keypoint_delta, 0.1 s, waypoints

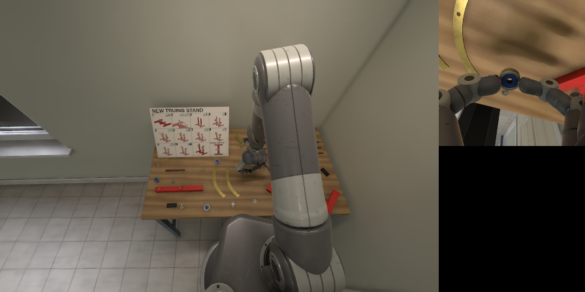R 160 872 427, 1 99 -11, 95 3 30, 22, tips 0 -26 159, 30 108 170, 0 19 160, -30 100 175. Base. Camera 980, 0 83 55, 100 0 0

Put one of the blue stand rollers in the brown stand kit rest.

R495496504518499494481500502t500508496i500501499m500487493r500500500 B500500500
